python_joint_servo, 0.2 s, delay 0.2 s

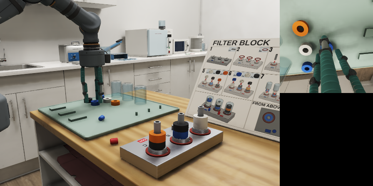R joints -84 85 44 80 -18 65 31, 515 147 35, 0 0 -100, -77 -64 0, 51. Torso joints 721. Base. Camera 40 -687 267, 64 74 -22, 75 -66 -2
arm.servo_j([-1.462, 1.484, 0.761, 1.403, -0.309, 1.142, 0.544])
arm.gripper.move(0.051)
torso.move(0.721)
base.move(0.000, 0.000, 0.000)

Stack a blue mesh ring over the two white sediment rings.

arm.servo_j([-1.495, 1.518, 0.791, 1.390, -0.301, 1.117, 0.549])
arm.gripper.move(0.052)
